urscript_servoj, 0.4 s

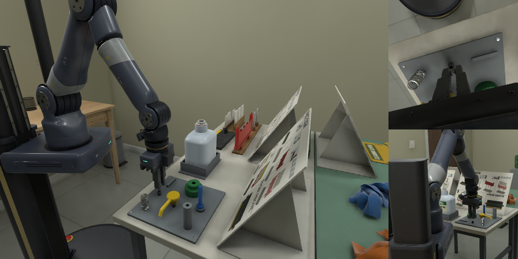R joints 25 45 98 0 37 0, 435 -174 50, 0 1 -100, 43 90 0, 12. Torso joints 549. Camera 558 -749 450, -2 93 -35, 100 2 0
servoj([0.4366, 0.7878, 1.7150, 0.0075, 0.6434, 0.0067])
rq_move(227)
set_torso([0.549])

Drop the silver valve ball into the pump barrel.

servoj([0.2985, 0.6542, 1.6493, 0.0072, 0.8438, 0.1450])
rq_move(255)
